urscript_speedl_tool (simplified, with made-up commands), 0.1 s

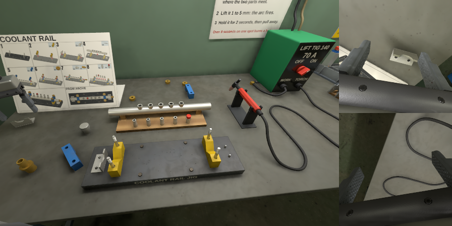R 400 185 147, 7 100 6, -66 0 75, 110. L -526 326 358, 1 100 -1, -87 1 -49, 78. Base. Head 14 42. Camera 402, 0 68 74, 100 0 0

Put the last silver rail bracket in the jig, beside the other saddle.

right: speedl(in_tool([0.000, 0.000, 0.000, 0.00, 0.00, 0.00]), a=5)
right: rq_move(0)
left: speedl(in_tool([-0.077, 0.091, 0.041, 0.01, -0.03, 0.20]), a=5)
left: rq_move(75)
set_base([0.000, 0.000, 0.00])
set_head([0.00, 0.00])
